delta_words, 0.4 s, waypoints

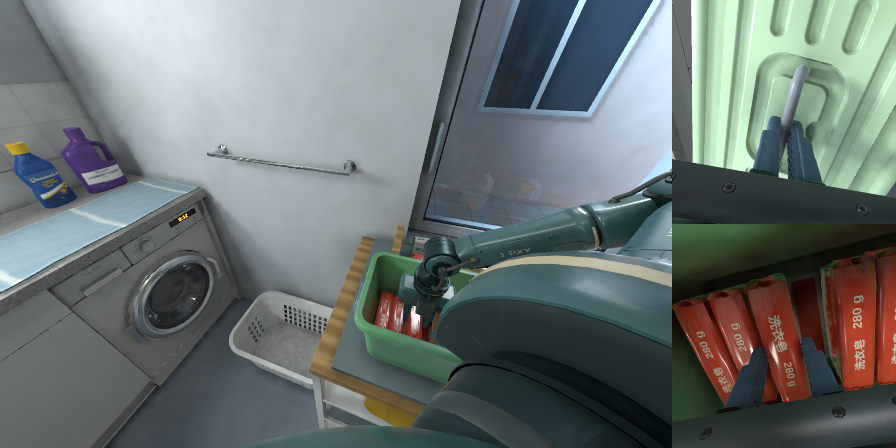R 194 506 311, -2 100 1, 94 2 -33, 36. L -602 308 -103, -20 97 14, 79 24 -56, 9. Base. Camera 608, 0 58 81, 100 0 0

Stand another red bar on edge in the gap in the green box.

R tipaway 0 open 15 L right 1 near 1 tipleft 1 close 9 B500500500
